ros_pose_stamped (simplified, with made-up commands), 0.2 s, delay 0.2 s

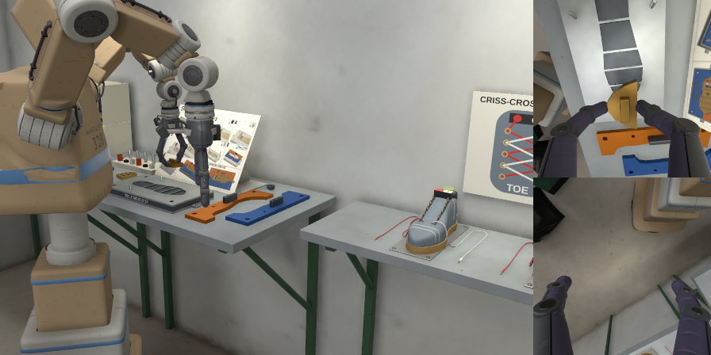R 327 -344 255, 0 0 -100, 0 100 0, 126, tips 0 -74 146, 0 74 147. L 290 363 139, 0 0 -100, 81 59 0, 32, tips 0 25 145, 0 -24 146. Base. Camera 238 -1436 593, 19 94 -28, 98 -20 0
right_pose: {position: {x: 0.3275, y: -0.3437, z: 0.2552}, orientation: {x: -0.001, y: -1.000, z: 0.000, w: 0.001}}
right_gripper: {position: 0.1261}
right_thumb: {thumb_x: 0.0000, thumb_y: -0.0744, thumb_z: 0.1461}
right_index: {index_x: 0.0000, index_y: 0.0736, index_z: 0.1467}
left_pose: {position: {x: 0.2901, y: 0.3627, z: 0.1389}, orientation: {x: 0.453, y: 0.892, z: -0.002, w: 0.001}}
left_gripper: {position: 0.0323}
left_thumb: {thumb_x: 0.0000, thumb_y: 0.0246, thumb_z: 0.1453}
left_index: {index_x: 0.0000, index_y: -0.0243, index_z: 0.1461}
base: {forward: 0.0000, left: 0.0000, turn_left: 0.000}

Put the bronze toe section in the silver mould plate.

right_pose: {position: {x: 0.3271, y: -0.3439, z: 0.2552}, orientation: {x: 0.000, y: -1.000, z: 0.000, w: 0.001}}
left_pose: {position: {x: 0.2942, y: 0.3596, z: 0.1299}, orientation: {x: 0.311, y: 0.950, z: -0.002, w: 0.004}}
left_gripper: {position: 0.0174}
left_thumb: {thumb_x: 0.0000, thumb_y: 0.0046, thumb_z: 0.1374}
left_index: {index_x: 0.0000, index_y: 0.0075, index_z: 0.1330}
